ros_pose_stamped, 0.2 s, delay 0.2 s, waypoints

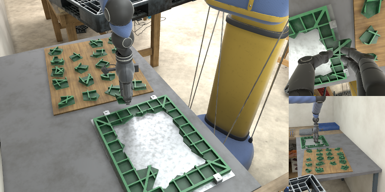R 699 -147 89, -3 -1 -100, -64 -77 2, 21, tips 0 -23 176, 15 20 177, -15 22 178. Base. Camera 1216 430 754, -55 -52 -65, -68 73 0
pose: {position: {x: 0.6991, y: -0.1472, z: 0.0890}, orientation: {x: 0.941, y: -0.339, z: -0.010, w: 0.009}}
gripper: {position: 0.0208}
thumb: {thumb_x: 0.0000, thumb_y: -0.0227, thumb_z: 0.1765}
index: {index_x: 0.0152, index_y: 0.0196, index_z: 0.1775}
middle: {middle_x: -0.0152, middle_y: 0.0216, middle_z: 0.1780}
base: {forward: 0.0000, left: 0.0000, turn_left: 0.000}

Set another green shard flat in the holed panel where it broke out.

pose: {position: {x: 0.7603, y: -0.0916, z: 0.0850}, orientation: {x: 0.957, y: -0.289, z: -0.009, w: 0.005}}
gripper: {position: 0.0062}
thumb: {thumb_x: 0.0000, thumb_y: -0.0135, thumb_z: 0.1734}
index: {index_x: 0.0152, index_y: 0.0148, index_z: 0.1759}
middle: {middle_x: -0.0152, middle_y: 0.0142, middle_z: 0.1757}
base: {forward: -0.0003, left: 0.0008, turn_left: 0.000}
